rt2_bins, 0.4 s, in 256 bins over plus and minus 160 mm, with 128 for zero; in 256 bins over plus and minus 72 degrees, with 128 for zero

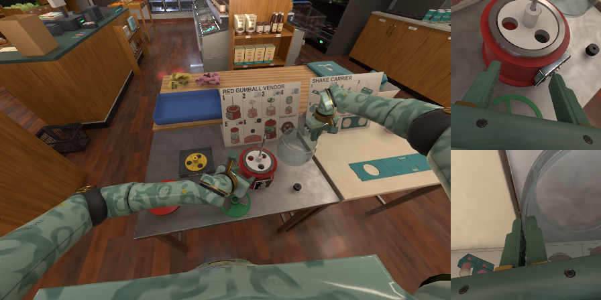R 575 -450 141, 2 -17 -99, -11 98 -17, 4. L 408 -99 145, 55 -54 -64, -70 -72 1, 60. Base. Camera 128 -6 633, 64 -5 -77, -8 -100 0

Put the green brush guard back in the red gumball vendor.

0 128 128 128 128 128 128 255 91 158 87 128 128 128 117 128 128 128
